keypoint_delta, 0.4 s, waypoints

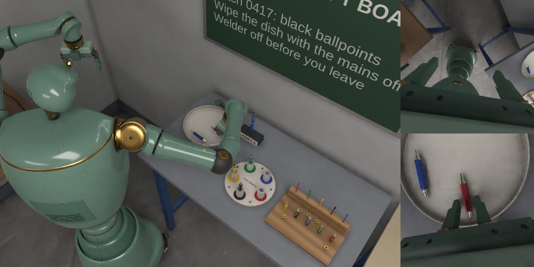R 61 1290 1010, -26 94 20, 61 0 79, 28. L -495 965 1087, 0 100 0, 100 0 0, 110. Base. Camera 2166, -2 79 61, 100 3 0

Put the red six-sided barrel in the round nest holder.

R500506500501501500501500500 L500500500 B500500500
